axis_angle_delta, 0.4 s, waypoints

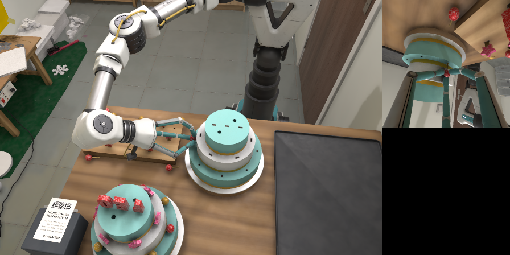R 567 -191 933, -49 64 -59, -87 -42 26, 13, tips 0 -12 199, 13 7 198, -10 6 199. Base. Camera 1039 -29 1638, -58 -20 -79, -27 96 -4

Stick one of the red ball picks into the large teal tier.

position: 0.0 0.1 -0.9; rotation: -0.81 0.58 0.00 1.6; gripper: 0.0; thumb: 0.0 0.4 -0.1; index: -0.7 -0.4 -0.2; middle: 0.6 -0.3 -0.2
base: 0.0 0.0 0.0
